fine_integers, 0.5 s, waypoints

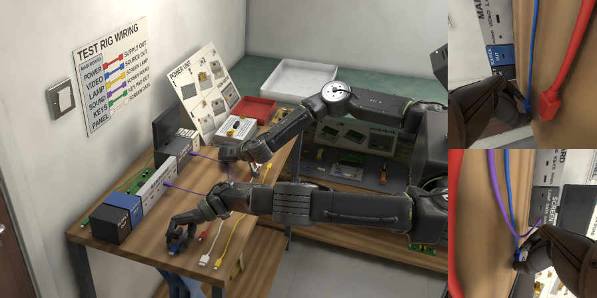R 708 -208 10, 31 -70 -64, 94 34 7, 10, tips 11 23 105, 13 54 106, 6 36 62, -8 34 55, -18 33 50. L 684 256 10, 5 77 -64, -100 0 -7, 12, tips 11 -22 104, 13 -56 105, 5 -37 62, -9 -33 56, -18 -33 50. Base. Camera 263 1007 851, 30 -80 -53, -93 -36 1
70813,-20804,1024,13638,18898,-5560,965,1097,2306,10470,1254,5444,10572,556,3618,6190,-832,3423,5488,-1800,3330,4952,68440,25574,1029,-17024,16533,7258,1203,1128,-2158,10415,1288,-5565,10531,545,-3678,6192,-853,-3342,5568,-1784,-3254,4998,0,0,0

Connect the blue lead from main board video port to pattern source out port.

70877,-20804,1134,13637,18900,-5547,0,1379,3589,10132,1498,4108,10204,556,3618,5941,-832,3423,5338,-1747,3345,4882,68450,25685,1078,-17028,16532,7241,0,1296,-2713,10380,1337,-4818,10417,542,-3660,6149,-859,-3344,5504,-1758,-3256,5002,0,0,1
